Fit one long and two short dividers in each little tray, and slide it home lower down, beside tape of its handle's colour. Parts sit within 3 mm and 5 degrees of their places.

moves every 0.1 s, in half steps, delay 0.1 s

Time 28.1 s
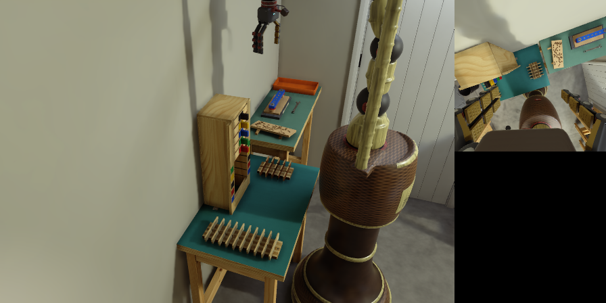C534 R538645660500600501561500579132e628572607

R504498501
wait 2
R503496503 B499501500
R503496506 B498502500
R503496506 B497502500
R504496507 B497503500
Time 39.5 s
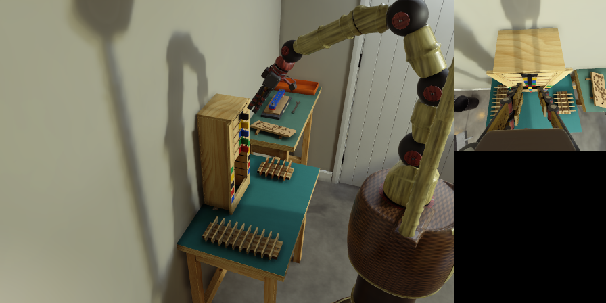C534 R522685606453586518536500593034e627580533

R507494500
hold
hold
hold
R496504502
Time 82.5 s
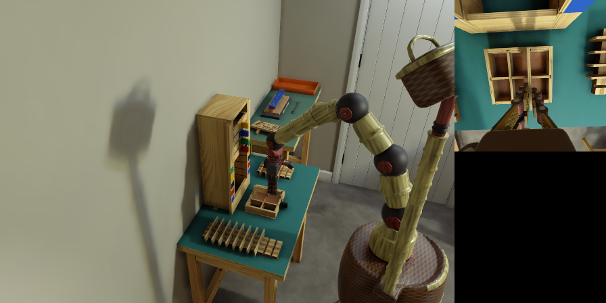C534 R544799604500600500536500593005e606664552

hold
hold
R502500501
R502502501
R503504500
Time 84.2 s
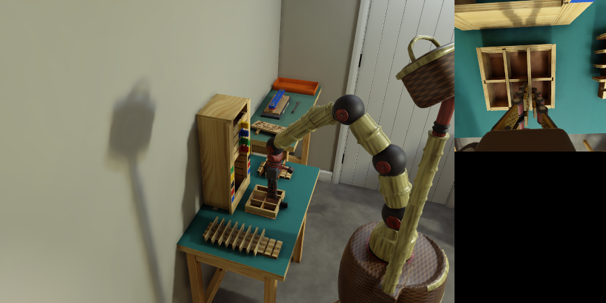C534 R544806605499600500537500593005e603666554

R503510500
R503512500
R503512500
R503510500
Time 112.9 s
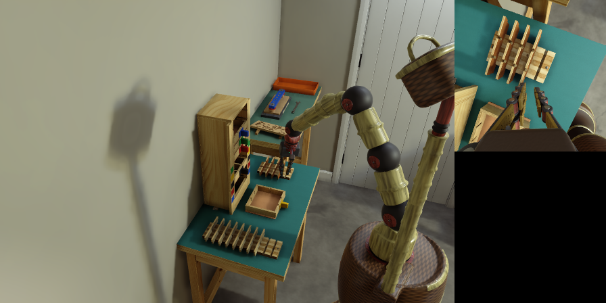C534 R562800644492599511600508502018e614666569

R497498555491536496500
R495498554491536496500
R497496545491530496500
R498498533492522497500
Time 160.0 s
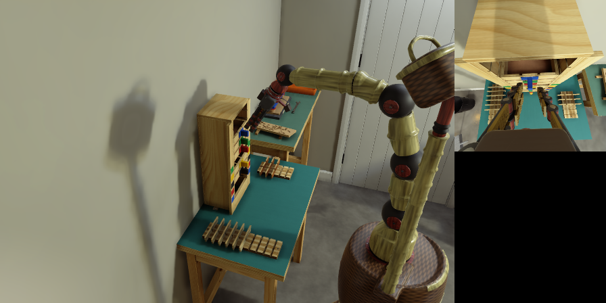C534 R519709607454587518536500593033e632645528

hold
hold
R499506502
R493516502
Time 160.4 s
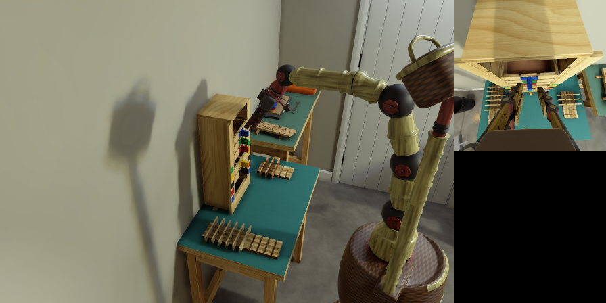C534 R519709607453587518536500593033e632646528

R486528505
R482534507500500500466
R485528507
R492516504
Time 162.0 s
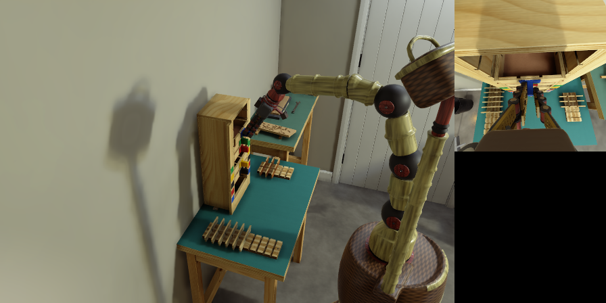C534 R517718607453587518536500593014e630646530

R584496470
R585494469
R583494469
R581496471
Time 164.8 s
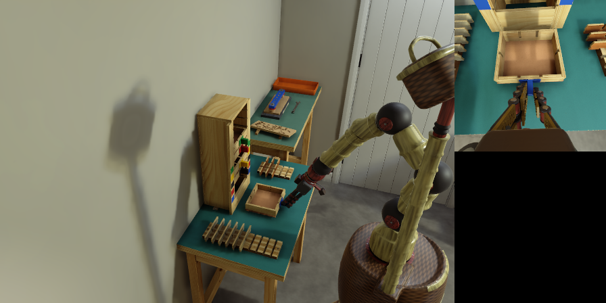C534 R561807591454587518536500593013e634664532

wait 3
R502496501
hold
R501494498
hold
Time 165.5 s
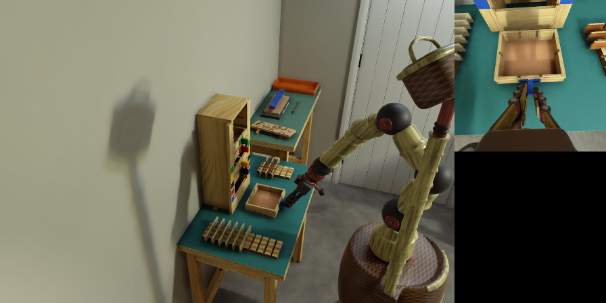C534 R561807591454587518536500593013e634664532

hold
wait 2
R502498501
R503500500
R503502500
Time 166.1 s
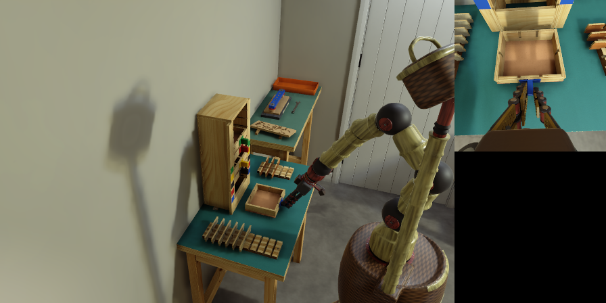C534 R560807591454587518536500593013e634664532

R503504500
R503504500
R503504500
R504504498
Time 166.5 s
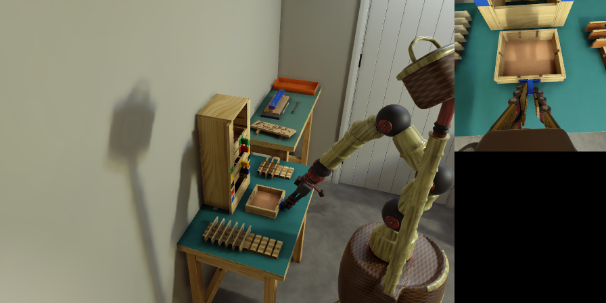C534 R561809591454587518536500593013e634666532

hold
hold
R501502498
R501498498
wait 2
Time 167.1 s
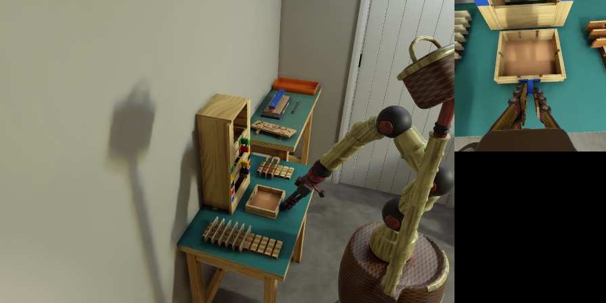C534 R561809591453586518536500593013e635667532

hold
hold
hold
R503498500500500500521
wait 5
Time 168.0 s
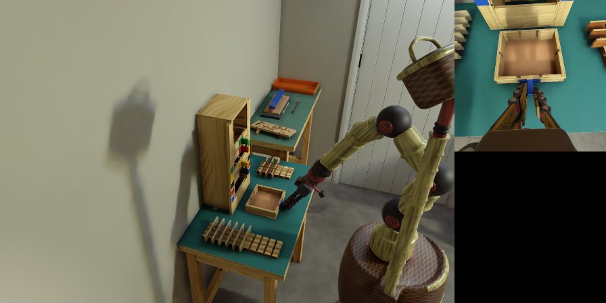C534 R561810591453587518536500593015e635667532

hold
hold
R504490498
R511478496
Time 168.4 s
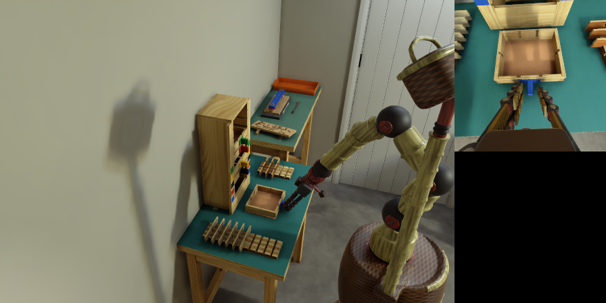C534 R561810591453587518536500593034e635667532

R519464494
R525452493500502500500
R521456508497510498484
R509474532492520497500
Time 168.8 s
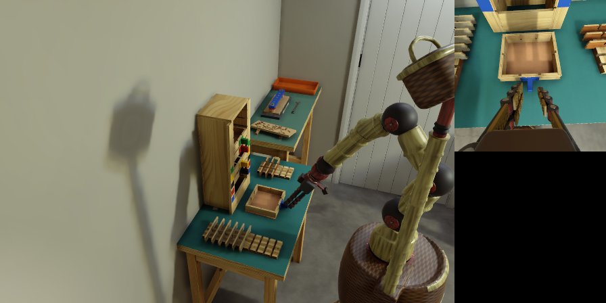C534 R564803590453586518537500593034e638661528

R498492550489528494500
R493498557488534493500
R492498558489536494500
R492498558488536496500
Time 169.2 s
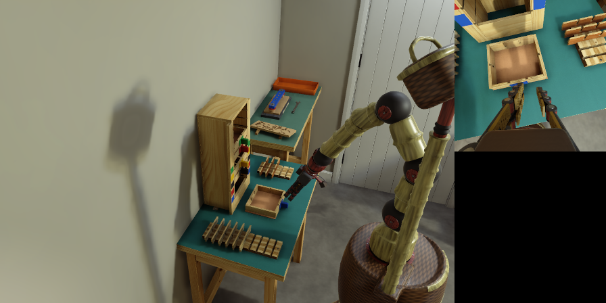C534 R565800598459589520551504586030e632655537

R493496560488536496500
R490496560491536496500
R490496560491534496500
R492498558489536494500
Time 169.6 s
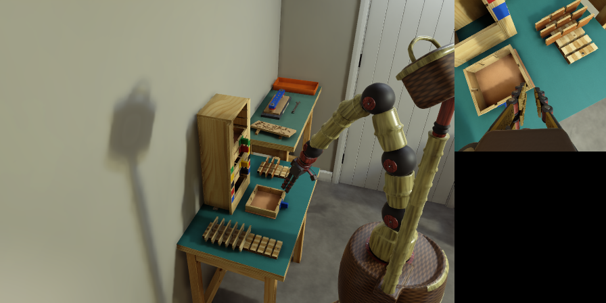C534 R562800612470593521575510566018e623653548

R492498561489536494500
R492498561489536494500
R492498558489536494500
R492496558489536494500
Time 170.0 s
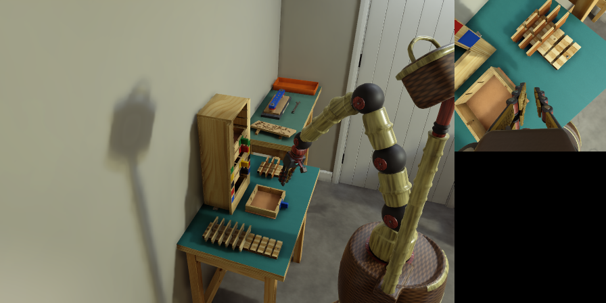C534 R560800626479596519590511543018e618657556

R491496556489536494500
R491498556491536496500
R492498558491534496500
R492498558489534494500
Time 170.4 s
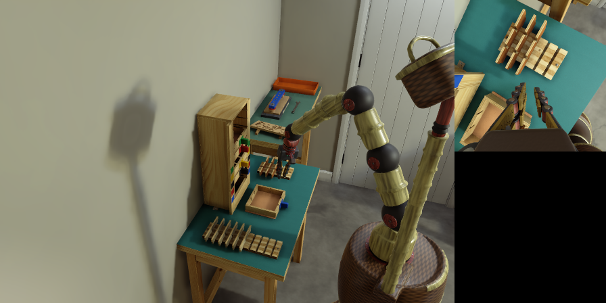C534 R558800639488598515598509516018e613664565

R490498557489536494500
R490498557489536494500
R491496556489534494500
R491498556490534497500
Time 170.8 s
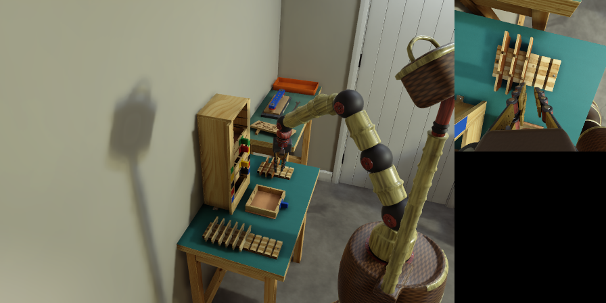C534 R556800652496600508599505488018e608673575

R492498551492530497500
R494498538492524497500
R496496522497516498500
R498496509500506500500
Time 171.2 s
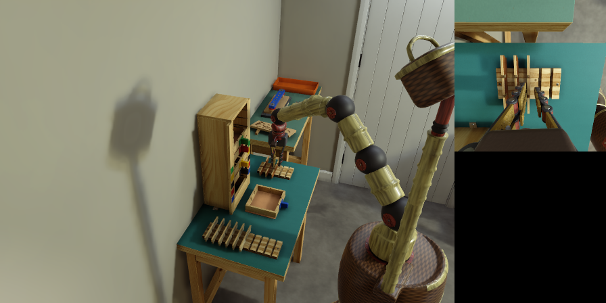C534 R554800662500600501595501468018e605683585

hold
hold
hold
R500496497
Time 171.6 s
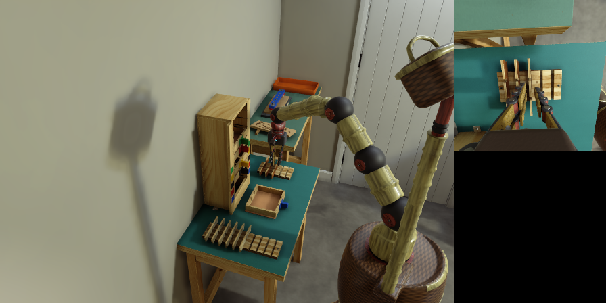C534 R554800665500600500593500464018e605684586

R499496494
hold
hold
hold
R500504497
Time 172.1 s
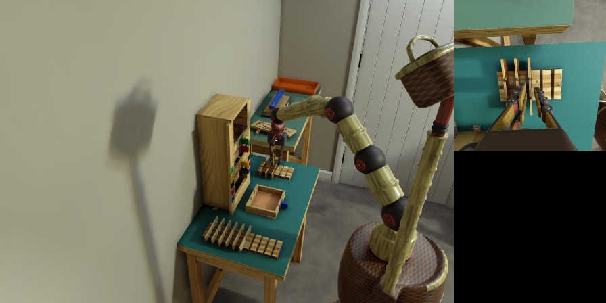C534 R554800664500600500593500464018e605684585

R500512497
R500520497
R501522498500500500481
R501518498
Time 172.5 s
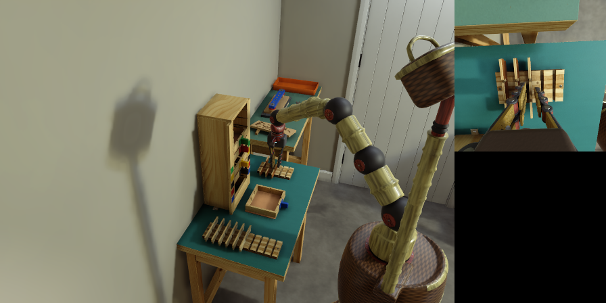C534 R553803664500600500593500464018e604685586

R501512496
R501506496
hold
hold
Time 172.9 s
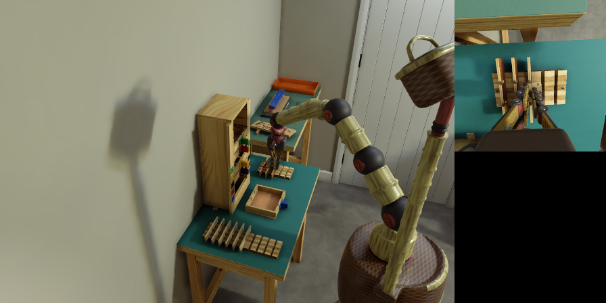C534 R553807664500600500593500464005e603687587

R501484498
R501470498
R498452496
R498446489
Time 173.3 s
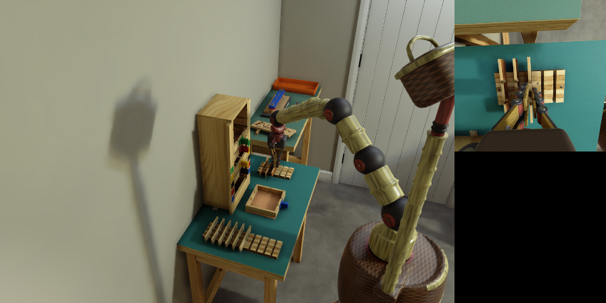C534 R554804664500600500593500464005e604686586

R493458470
R486480445501500498500
R478494422
R473498405501500498500
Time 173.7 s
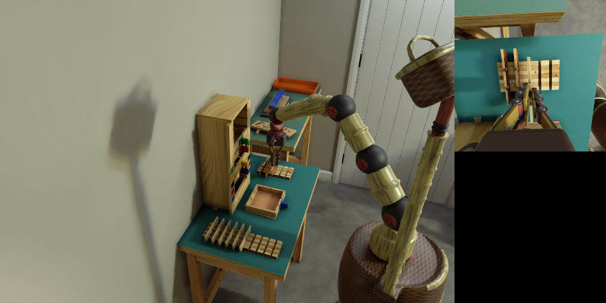C534 R551797656500600501593500464005e605679581

R472498400
R473498398501500498500
R473500398501500498500
R471498399503500500500
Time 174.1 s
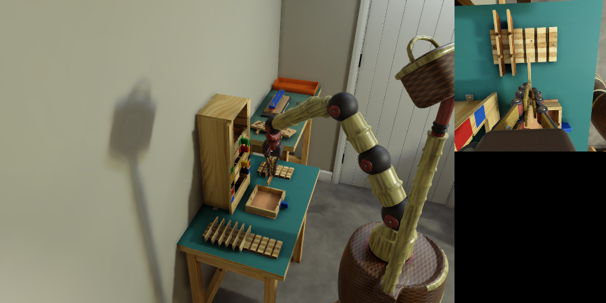C534 R545798634501600503593500464005e603671569

R472498400
R474498401500500500500
R475500407
R477500416
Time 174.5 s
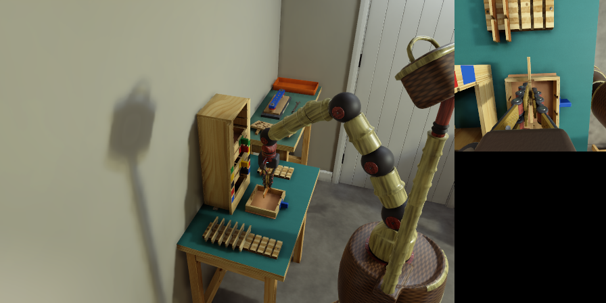C534 R538798612502600505593500464005e601666557

R484498441
R493498465
R498498486
hold
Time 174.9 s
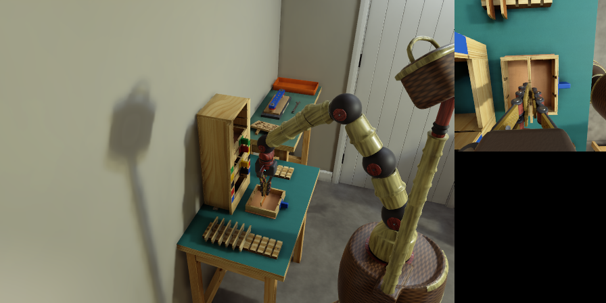C534 R535799601502600504593500464005e599663550

hold
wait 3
R504496501
R506496502
hold
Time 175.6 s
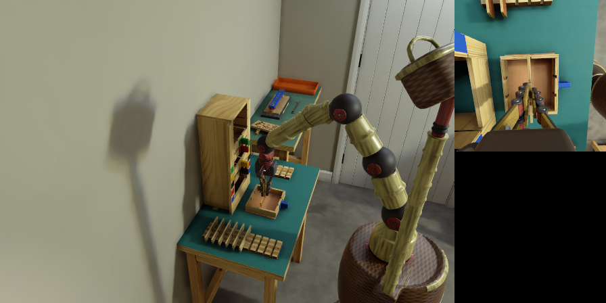C534 R535799601502600504593500464005e599663550

hold
hold
R502498501
R502500501500502500500
R502504501
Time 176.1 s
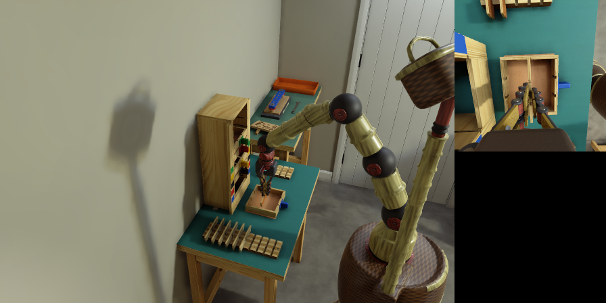C534 R535799601502600504593500464005e600663550

R502506501
R502506501
R503508502
R504508501
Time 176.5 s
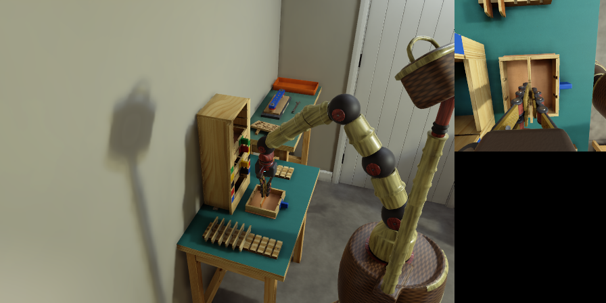C534 R535801601502600504593500463005e599664551

R503508500
R503508500
R503508500
R501508498
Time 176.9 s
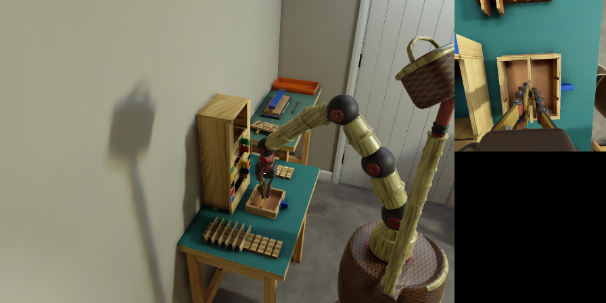C534 R535803601502600504593500463005e598665552

R500508497
R500506497
R501506498
R503506500499500502500
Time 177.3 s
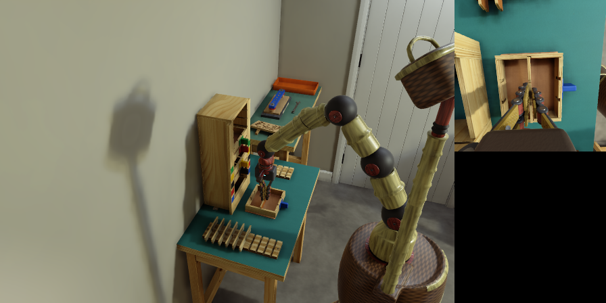C534 R535806601502600504593500463005e596666552

R504508501493500502500
R503508502492500504500
R503508502
R504506501
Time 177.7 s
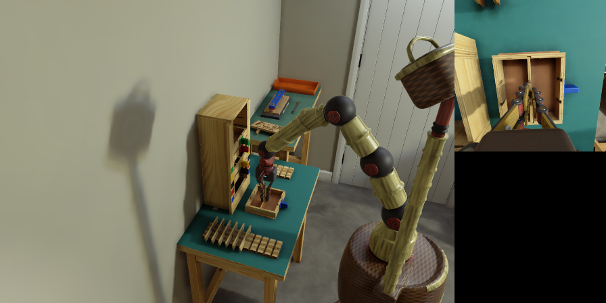C534 R535808601500600500593500463005e596668554

R503504500
R503502500
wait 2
R502498501
hold
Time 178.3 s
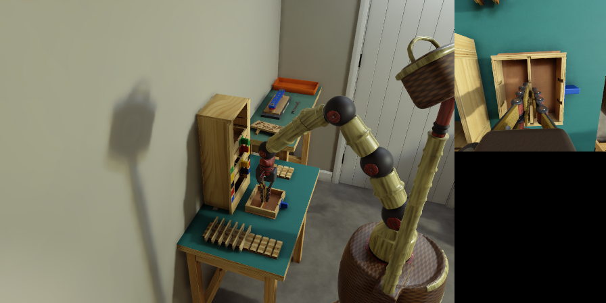C534 R535809601500600500593500463005e596668555

hold
hold
R503496500
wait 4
R502496501500500500513
hold
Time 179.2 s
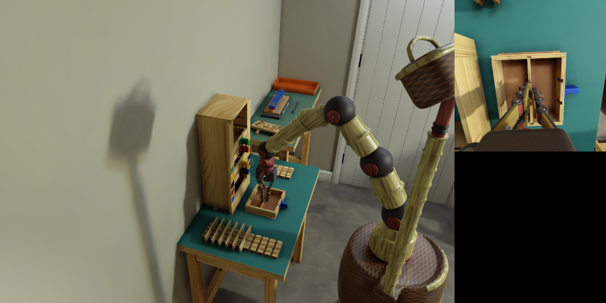C534 R535809601500600500593500463005e596668555

hold
R503498500
hold
hold
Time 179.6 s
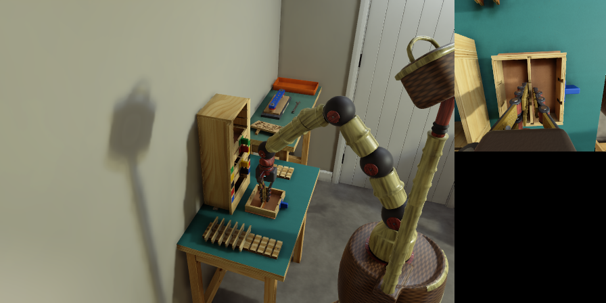C534 R535809601500600500593500463013e596668555

hold
hold
R503492500
R503484500500498500500
R502472497
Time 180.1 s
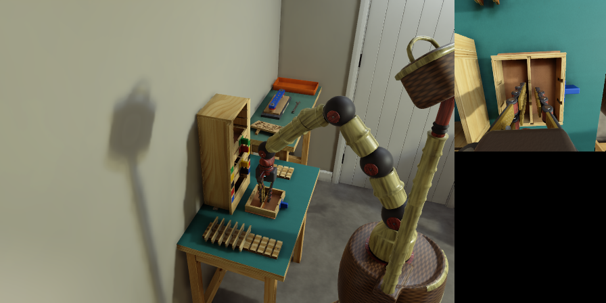C534 R535809601500600500593500463019e596668555

R500458493
R493458480
R484474458
R473490435
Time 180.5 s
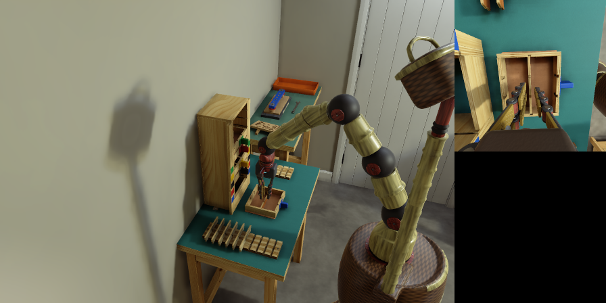C534 R534801599500600500593500464019e599665551

R467496421
R464496411
R465496409
R465496409
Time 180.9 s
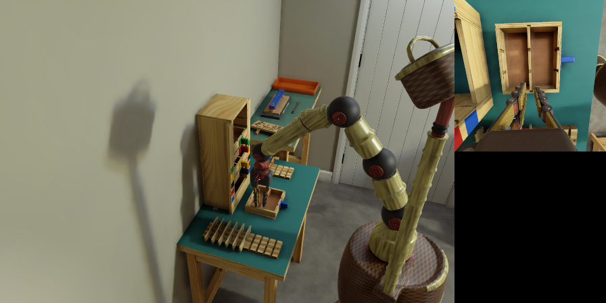C534 R527801582500600501593500464019e596663543

R465496409
R464498411
R464498411
R464496411
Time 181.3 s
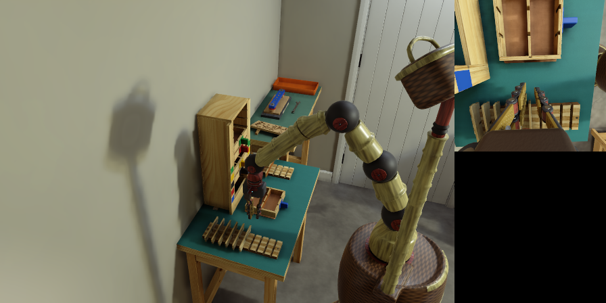C534 R520800565500600501593500464019e592663534

R465496409
R467496413
R468496422
R475496439
